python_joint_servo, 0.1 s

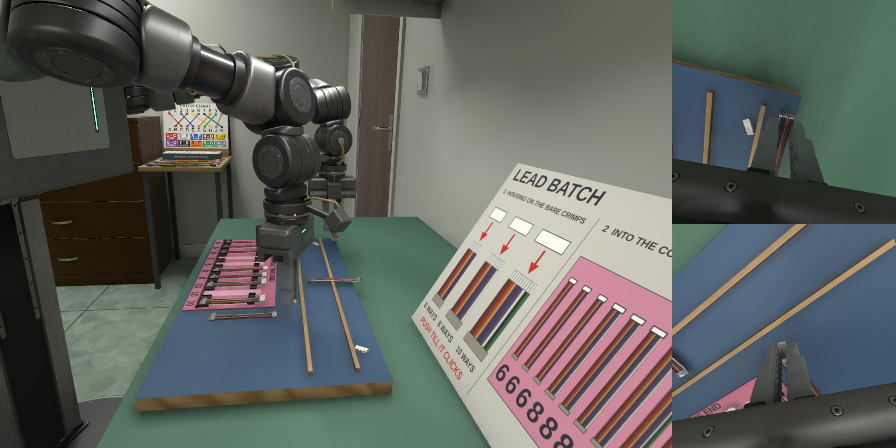R joints 99 8 -113 77 -71 13 -17, 586 -104 61, 0 0 -100, -8 -100 0, 7. L joints 100 31 -114 86 -71 10 75, 578 282 62, 0 0 -100, 94 33 0, 13. Torso joints 644. Camera 750 -638 339, -16 95 -28, 98 18 2
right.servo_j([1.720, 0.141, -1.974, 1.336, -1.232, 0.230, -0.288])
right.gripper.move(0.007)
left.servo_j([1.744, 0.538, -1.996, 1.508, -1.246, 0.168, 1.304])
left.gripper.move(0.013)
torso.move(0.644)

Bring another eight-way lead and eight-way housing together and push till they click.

right.servo_j([1.710, 0.065, -1.948, 1.325, -1.247, 0.224, 0.275])
right.gripper.move(0.000)
left.servo_j([1.744, 0.539, -1.996, 1.509, -1.245, 0.168, 1.304])
left.gripper.move(0.000)
